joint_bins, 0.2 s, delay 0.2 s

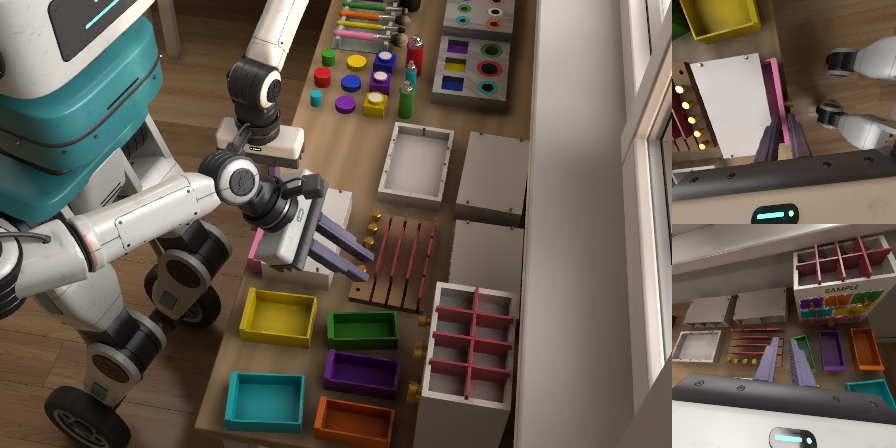R joints 82 41 -92 105 -125 52 71, 583 -78 145, 55 34 -76, 17 -94 -29, 21. L joints 108 9 -128 110 -83 52 17, 360 35 51, 1 0 -100, -97 -25 -1, 17. Torso joints 345. Base. Camera 871 -745 1090, -28 58 -76, 90 44 0

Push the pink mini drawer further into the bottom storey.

128 128 128 128 128 128 128 41 128 126 129 129 127 128 131 33 128 128 128 128
